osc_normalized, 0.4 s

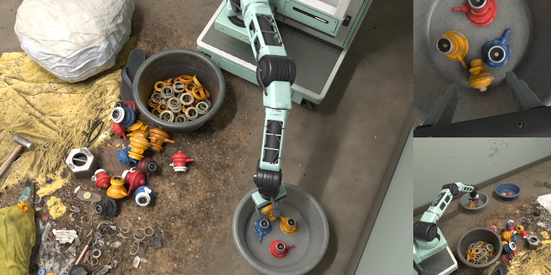R 799 286 119, 7 19 -98, 81 -59 -6, 71. Camera 1335 284 1734, -38 -18 -91, -47 88 2

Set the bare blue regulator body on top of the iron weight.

[0.176, 0.050, 0.063, 0.203, -0.279, -0.253, -0.28]
